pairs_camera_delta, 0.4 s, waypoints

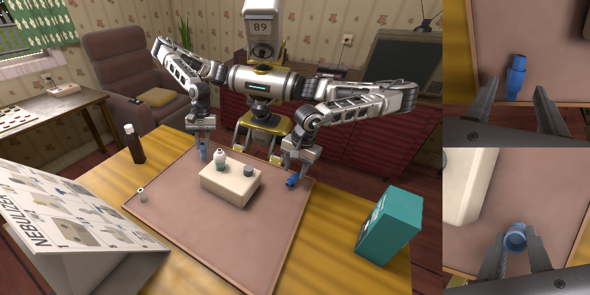R -73 -6 808, 2 92 39, -100 -1 6, 25. L 250 81 706, 3 79 62, -71 -42 56, 46. Base. Camera 584, -3 -79 -62

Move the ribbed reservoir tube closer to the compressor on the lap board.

R: position x=+1 y=+8 z=+6 grip=-10 | L: position x=+0 y=+0 z=+0 | base forward=-1 left=+0 turn_left=+0.0
